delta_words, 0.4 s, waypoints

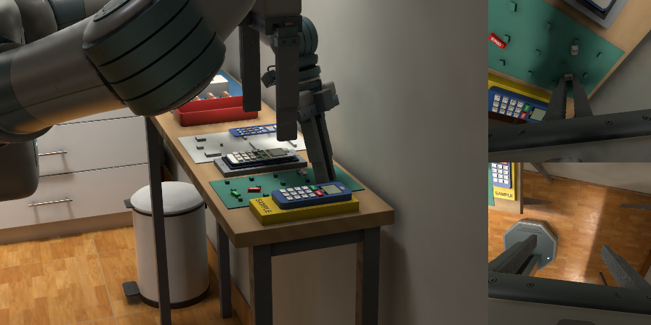R 22 301 1015, 0 100 0, 30 0 -95, 128. L 133 537 1410, 21 97 -16, 60 0 80, 13. Camera 555, -1 34 94, 100 3 0

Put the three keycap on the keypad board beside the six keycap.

R right 0 tipaway 0 L left 3 up 6 away 2 ccw 1 close 2
